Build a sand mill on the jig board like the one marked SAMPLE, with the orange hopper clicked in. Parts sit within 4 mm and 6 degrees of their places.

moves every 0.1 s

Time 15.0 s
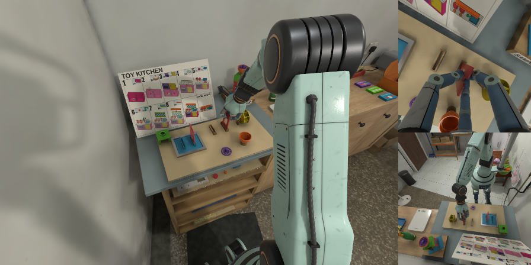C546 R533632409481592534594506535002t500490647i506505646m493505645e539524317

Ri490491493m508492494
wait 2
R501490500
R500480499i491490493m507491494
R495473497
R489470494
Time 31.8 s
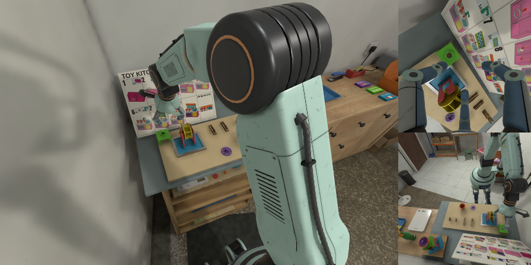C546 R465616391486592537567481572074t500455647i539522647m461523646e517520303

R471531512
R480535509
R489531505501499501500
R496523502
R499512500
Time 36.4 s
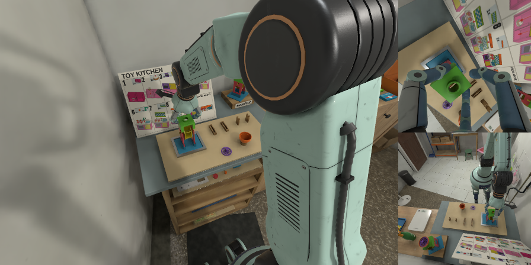C546 R484612387486591538566480572048t500462647i516510642m468522647e525513295

Rm510481495
hold
R500500500
R500502500498501500500
R501505500497501501500t500516496i499499500m513481494
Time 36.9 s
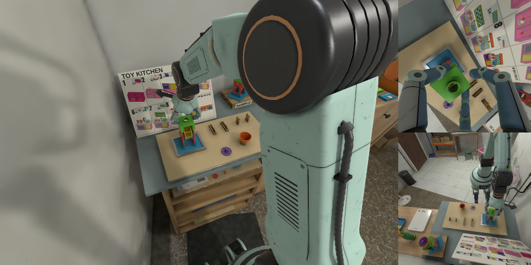C546 R484612387486592536567481572048t500462647i516510642m467521647e525514295

R501506500496501501500
R501505500
R500505500
R500506500
R501505500
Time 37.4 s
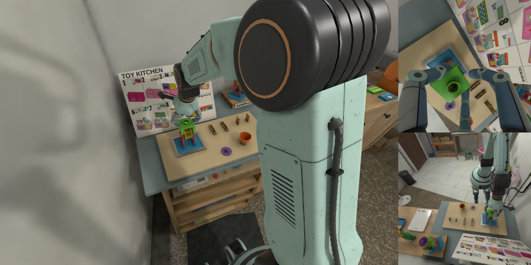C546 R484615387486593534567484572047t500462647i515509642m467521647e525515297

R503504501t500515496i501501500m512482495
R503503501
R501503500
hold
Ri499499500m513481494
hold
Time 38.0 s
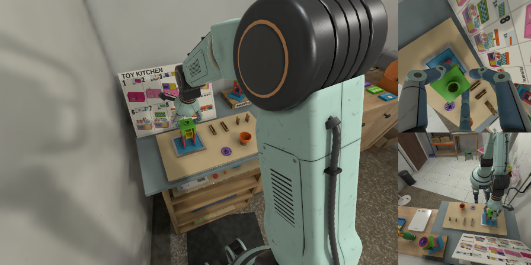C546 R485616387486593534567484572048t500462647i516509642m467521647e525515298

hold
Rt500511498m510487497
Rt500503499m503496499
Rt500499500i502501500m499500500
Rt500497500i504502500m496501500
Rt500495500i507504501m495502500
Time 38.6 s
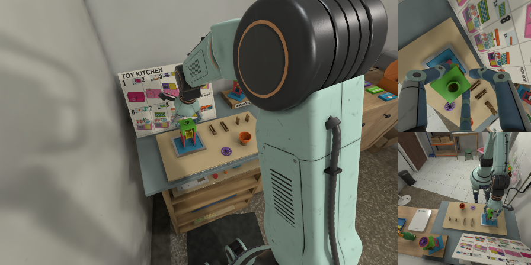C546 R485616387486593534567484572051t500460647i516509642m466523646e525515298

Rt500491500i518511504m490503500
Rt500494500i518511504m493501500
Rt500499500i515509503m499498500
hold
Ri504502501
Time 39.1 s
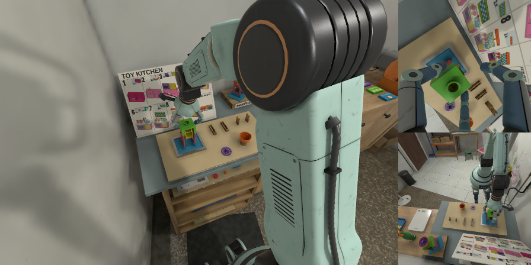C546 R485617387486593534567484572074t500453647i536521646m459524647e525515298

hold
Ri502501500
hold
R500498500
R500489500
R504480500499500500500
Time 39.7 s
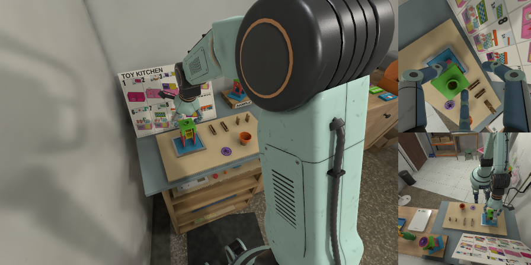C546 R485613387486593534567484572075t500454647i539523646m460523647e525514297

R519478499497500499500
R535483498495500498500
R547492498494499497500
R553500497493499497500
R555506497492499497500
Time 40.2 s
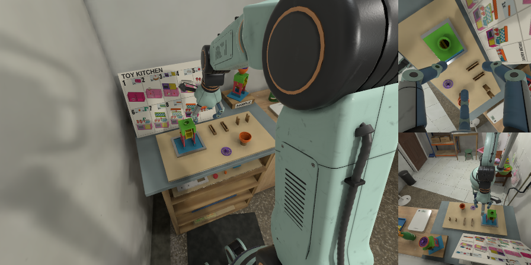C546 R504608386488596526566488574075t500454647i539523646m460523647e531512294

R555509497492499496500
R554513497493500496500
R552516497493500496500
R552519497493499496500
R550523497493499496500
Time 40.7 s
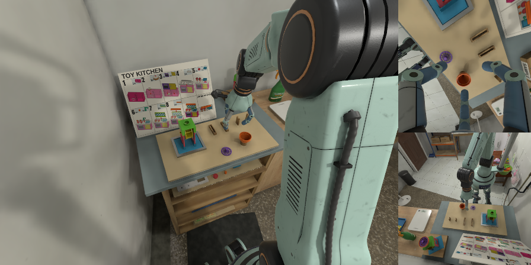C546 R536617384494599511564495577075t500454647i539523646m460523647e536514300

R545528498493499496500
R538531498493499496500
R525529499495500497500
R512523499497500498500
R504513499
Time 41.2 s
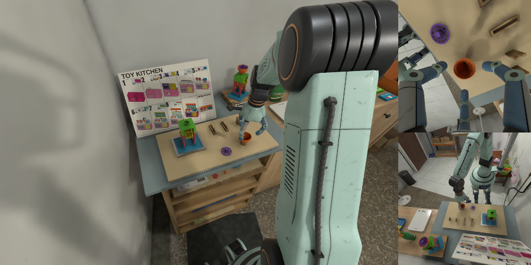C546 R551631382498600501563500578075t500454647i539523646m460523647e541520311

hold
hold
R499501500
R499508501
R499516501
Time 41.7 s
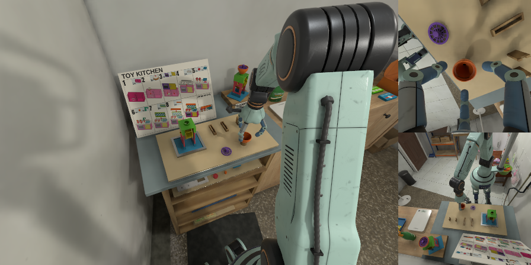C546 R550634383499600501563500578075t500454647i539523646m460523647e541520312

R499517500
R500513500500500499500
hold
R500502500
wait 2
Rt500505500i496497500m504498500
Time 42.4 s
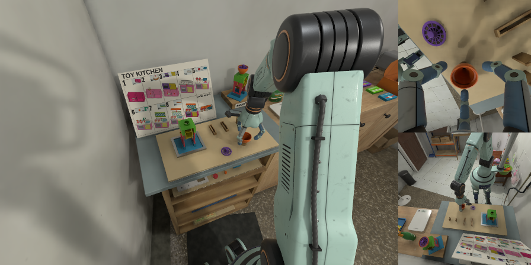C546 R550638383500600501563499578075t500454647i539523646m460523647e541522315

hold
Rt500506500i496497500m504498500
Rt500506500i496498500m504497500
Rt500506500i496498500m504497500
Rt500506499i496498500m504497500
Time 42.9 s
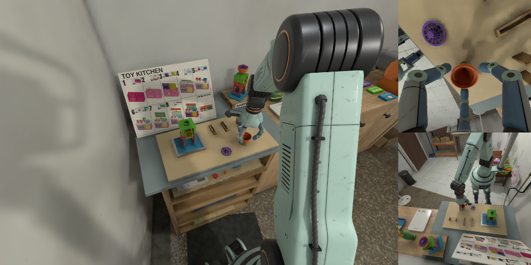C546 R550638383500600501563499578061t500463647i534519647m466519647e541522315

Rt500506500i496498500m505498500
Rt500506500i496498500m505498500
Rt500502500i496498500m505498500
Rt500499500i496498500m500499500
Rt500502499i499500500m501499499
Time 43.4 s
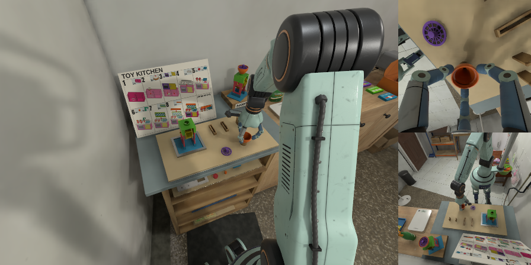C546 R550638383500600501563499578051t500467647i529517647m470517647e541522315

Rt500514496i487493496m515492495
Rt500524490i475485488m528485487
Rt500530486i466480480m535480480
hold
Ri467482481
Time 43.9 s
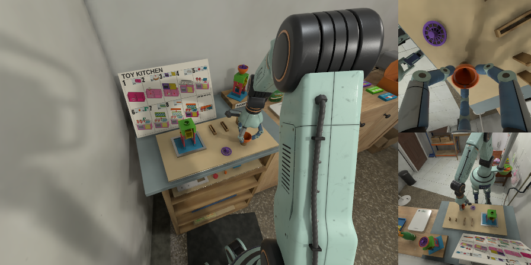C546 R550638383500600501563499578046t500471646i528515646m472517646e541522315

hold
Rt500527487
hold
R500499500
R501491500
R499482501
R492475500
R482472499
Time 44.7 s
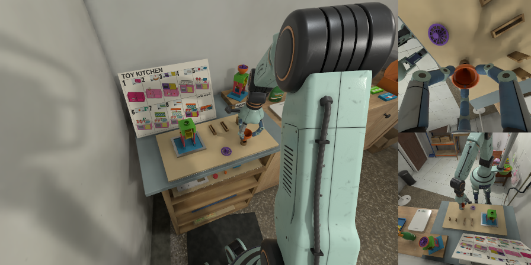C546 R549632383500600502563499578046t500471646i527516646m472517646e540520311

R471470499
R462471499
R458472499
R458473499
R457475499
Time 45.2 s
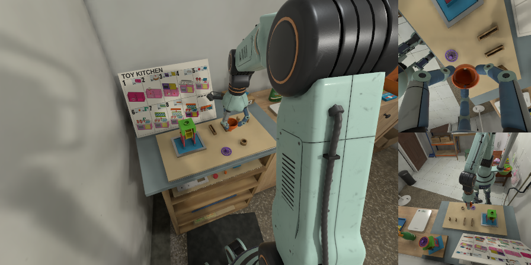C546 R529616382500600502563499578046t500471646i527516646m472517646e534516303

R457476499
R456477499
R456478499
R455479499
R454481499
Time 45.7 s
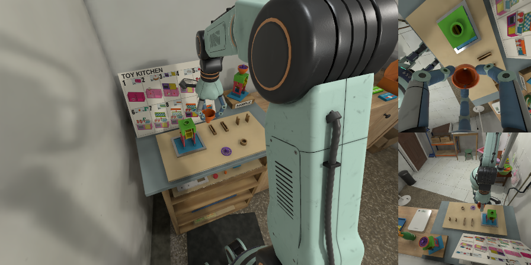C546 R505603381500600502563499578046t500471646i527516646m472517646e528515301

R455486499
R459492499t500526488i466482480
R470500499
R483507499
R493506500
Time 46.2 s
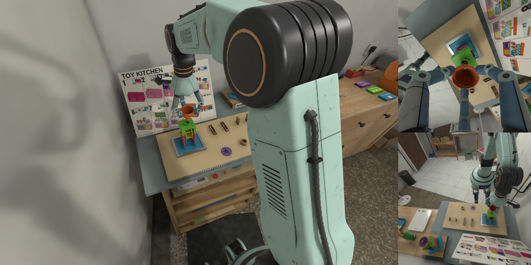C546 R487601380500600501563499578046t500471646i527516646m471516646e522518303

Ri467482481m536481480
hold
hold
R500502500
R500504500501500500500
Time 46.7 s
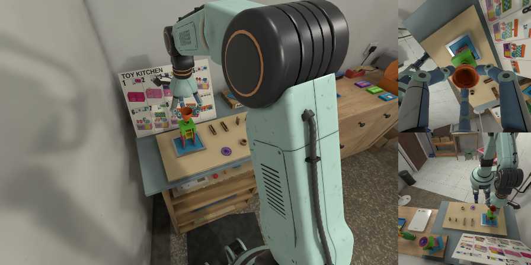C546 R486602381500600501563499578046t500471646i527516646m471517646e522518304

R500505500
R500506500
R500506500
R500506500
R500506500
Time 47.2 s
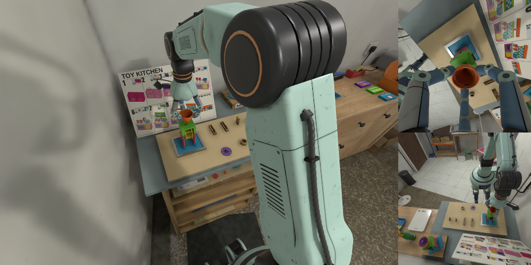C546 R486604381500600502563499578046t500471646i527516646m471517646e522519304

R500506500
R500505500
R500505500
R500506500
R500506500
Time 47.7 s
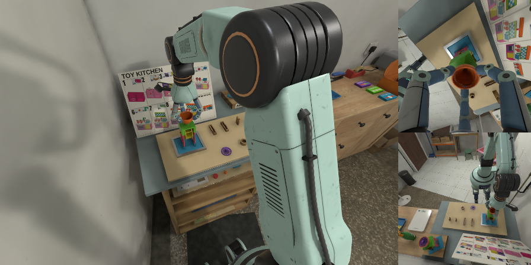C546 R486607381500600502563498578046t500471646i527516646m471517646e521519305

R500507500
R500509500
R500511500
R500512500
R500512500t500527488i468481482m535480481
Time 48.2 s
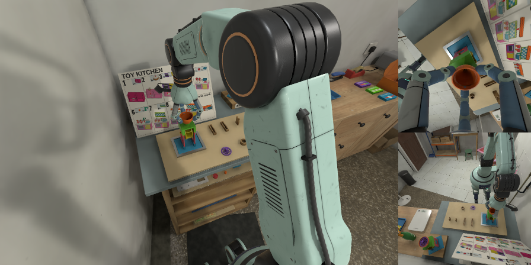C546 R486608381500600503563498577046t500472645i527516646m471517646e521519305

hold
hold
hold
R500509500t500517494i479488491m522487491
R500507500t500503499i496498499m504497499
R500505500t500498500i501501500m499501500
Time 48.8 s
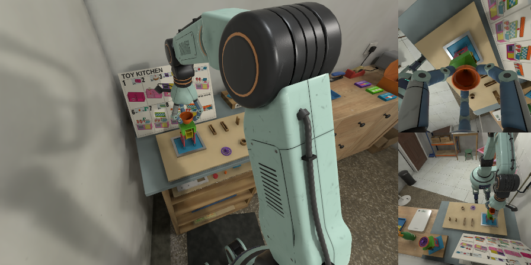C546 R486608381500600503563498577049t500471645i529517646m470517646e521519305

R500503500t500496500i502501500m497501500
R500501500t500491500i506503500m494503500
R500497500t500488501i508505501m492504500
R500494500t500491501i506504501m495503500
R500491500m498501501
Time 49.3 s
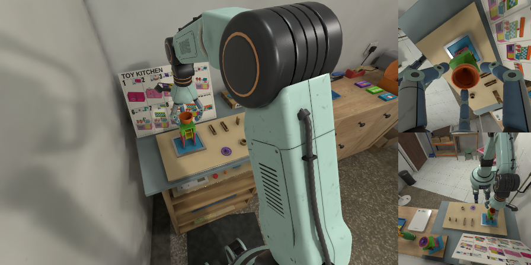C546 R486607381500600502563499578069t500458646i537521647m463521646e521519305

R500486501
R500483501m501500500
R500488500
hold
hold
hold
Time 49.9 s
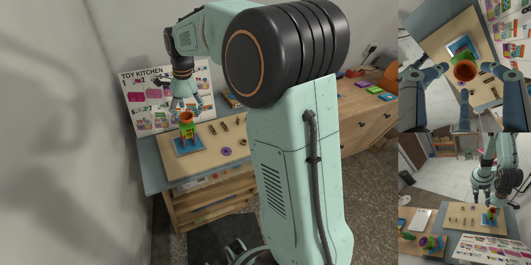C546 R486602381500600502563499578069t500458646i537521647m464521647e522518303

hold
R505491499501501500500t500512500i490494500m510494500
R512484497503502501500
R527492493505503502500t500512500i489494500m510494500
R540507491506504502500t500512500i489494500m510494500
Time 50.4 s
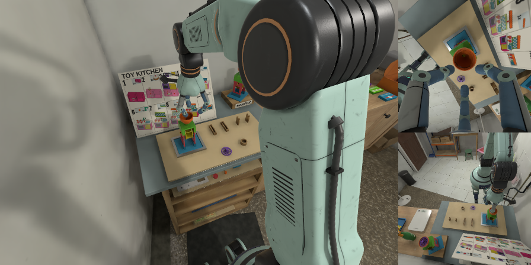C546 R495599379498600508566496575044t500471647i526515647m474515647e526515298

R545519490506505501500t500512500i489494500m510494500
R543527490506505501500t500503499i496498499m504498499
R540531491507505502500t500511495i485491493m515491493
R539534491507505502500t500503499i496497498m504498498
R537537491507506501500t500512496i486491493m514492494
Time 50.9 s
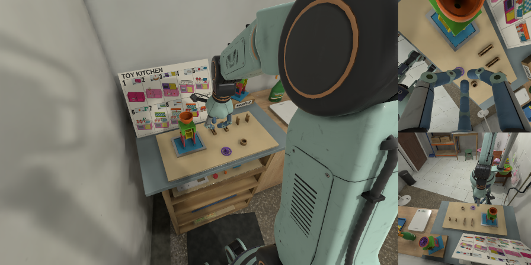C546 R517615374495598520573490568014t500484644i513507643m487507643e533510289

R533539492507505501500t500517491i480488486m520489487
R527541493506505502500t500499501i500500501m499500501
R522542495506505501500t500502500i495498499m505498499
R514535497505504501500t500491505i510507507m491506506
R506526498504502501500m492505505
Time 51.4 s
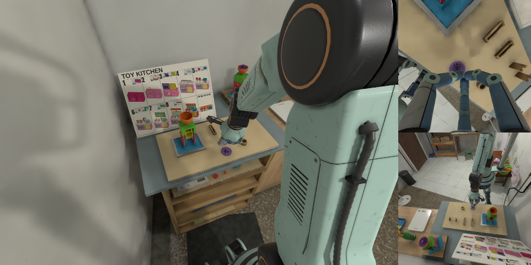C546 R529635372494595531579485560008t500486645i510505644m490506644e534512294

R502514499502501500500
hold
R500500499
hold
R500501500
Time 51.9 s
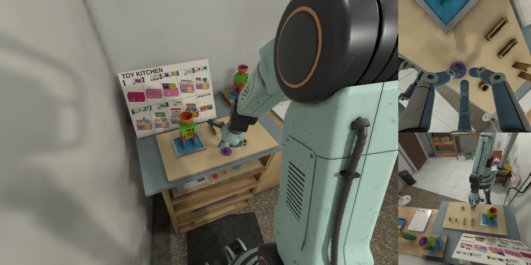C546 R529638372495595532579484559020t500482646i516509647m485509646e534512296

R500509500500501500500
R501517500
R501518500
R500513500
R500507500
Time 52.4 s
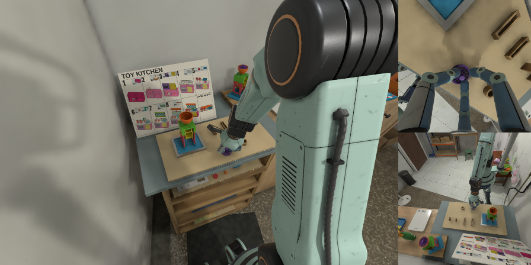C546 R529645372495595532580485559020t500482646i516509647m485509646e533515301

R500502500
hold
hold
Rt500505500i496497500m504498500
hold
Rt500505500i495497500m504498500
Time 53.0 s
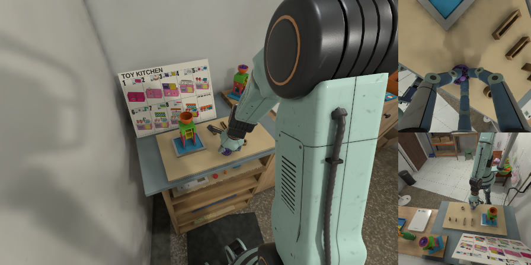C546 R529645372495595532580485559014t500485647i513508647m487508647e533515302

Rt500501500i499499500m501499500
Rt500503498i496498497m505496497
Rt500506497i492496495m509494495
Rt500508495i491495494m510493493
Rt500508496m509493494
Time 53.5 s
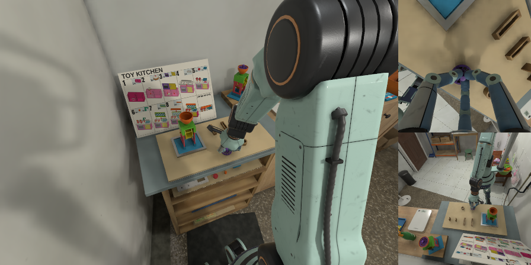C546 R529645372495595532580485559007t500487646i507504644m489508646e533515302

Rt500507497i496498498m507493496
Rt500505498i498499500m505494497
hold
hold
R499489500500499500500
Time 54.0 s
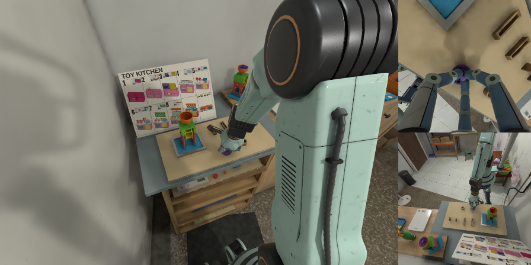C546 R529645372495595532579485559008t500487646i508504645m489508646e533515302

R498476501500498500500
R495463501499496500500
R490456502498495500500
R484454504498494500500i497498498m505493497
R479454506498494500500t500507497i495497497m506492496
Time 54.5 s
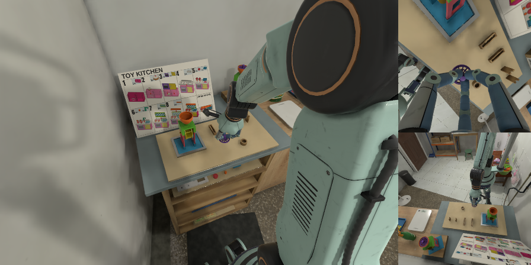C546 R524623373493595529574486566007t500487646i507504644m489507646e534510289

R473456507498494499500m508491495
R470459508498494499500t500508496
R466463509498494500500i495497497
R462465510498494501500
R460469510498494500500
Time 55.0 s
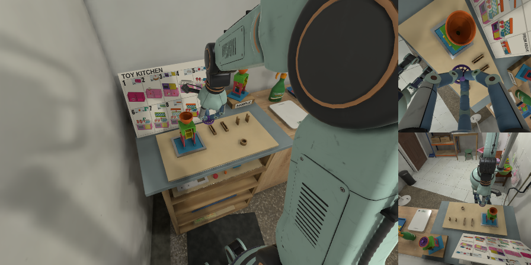C546 R506602377491596525566487574007t500487646i507504644m489507646e533508284

R458474511498494500500
R456483511498494500500
R459494511499494501500
R472506507499495501500
R486513503
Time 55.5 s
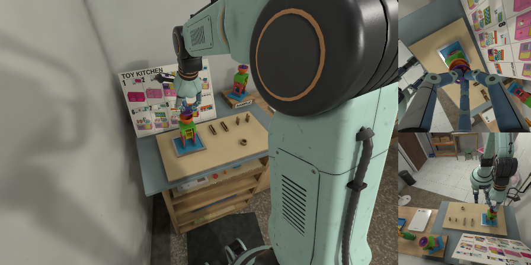C546 R487598382489597521559489580007t500487646i507504644m489507646e528512292

R496510501t500507497i498498499m507492496
Rt500506497i499499499m505493496
hold
R500500500500499500500i499499499
hold
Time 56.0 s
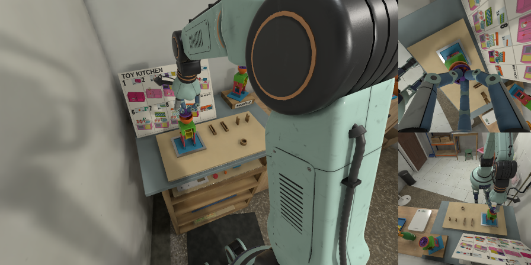C546 R486599382488597521558489581007t500487646i507504644m488507646e527513294

hold
hold
R501502499
R501505499500500499500
R501506499
R500506500
